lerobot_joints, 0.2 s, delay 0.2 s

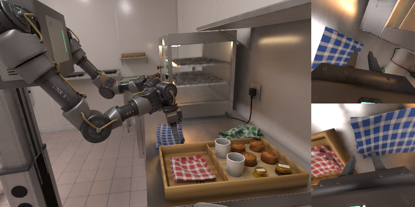R joints 24 -4 -20 85 2 -100 25, 570 -120 61, 16 -1 -99, 12 99 1, 47. L joints 31 8 -38 84 -22 -80 -26, 625 109 72, 52 5 -85, 85 7 52, 30. Torso joints 944. Base. Camera 363 -861 456, 16 94 -30, 98 -19 -7
{"right_j1.pos": 24.0, "right_j2.pos": -4.3, "right_j3.pos": -19.5, "right_j4.pos": 84.6, "right_j5.pos": 2.2, "right_j6.pos": -100.0, "right_j7.pos": 24.7, "right_grip.pos": 43, "left_j1.pos": 30.5, "left_j2.pos": 8.2, "left_j3.pos": -38.0, "left_j4.pos": 84.3, "left_j5.pos": -21.7, "left_j6.pos": -79.6, "left_j7.pos": -26.5, "left_grip.pos": 27, "t1.pos": 944.2, "forward.pos": 0.0, "left.pos": 0.0, "turn_left.pos": 0.0}

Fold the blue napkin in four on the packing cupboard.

{"right_j1.pos": 24.0, "right_j2.pos": -5.7, "right_j3.pos": -17.1, "right_j4.pos": 85.4, "right_j5.pos": 2.1, "right_j6.pos": -103.6, "right_j7.pos": 23.0, "right_grip.pos": 45, "left_j1.pos": 22.0, "left_j2.pos": 6.9, "left_j3.pos": -28.2, "left_j4.pos": 96.7, "left_j5.pos": -19.0, "left_j6.pos": -83.1, "left_j7.pos": -21.3, "left_grip.pos": 30, "t1.pos": 944.2, "forward.pos": -0.2, "left.pos": 0.0, "turn_left.pos": 0.0}
